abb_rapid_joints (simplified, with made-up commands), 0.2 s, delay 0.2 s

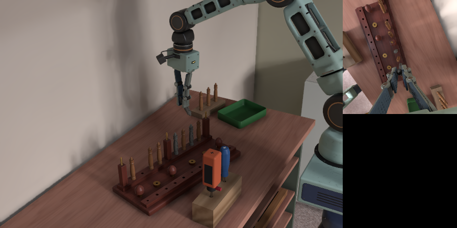R joints 13 32 9 86 -3 62 -78, 575 -49 226, 1 5 -100, 96 -27 0, 13. Torso joints 428. Base. Camera -139 1143 938, 47 -74 -48, -85 -52 -4
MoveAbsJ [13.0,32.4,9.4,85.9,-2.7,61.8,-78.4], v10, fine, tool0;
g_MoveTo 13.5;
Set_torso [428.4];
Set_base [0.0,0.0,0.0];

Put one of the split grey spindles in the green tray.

MoveAbsJ [11.6,33.7,2.3,86.1,-14.9,62.7,-76.7], v300, fine, tool0;
g_MoveTo 6.9;
Set_base [-0.1,-0.2,0.0];
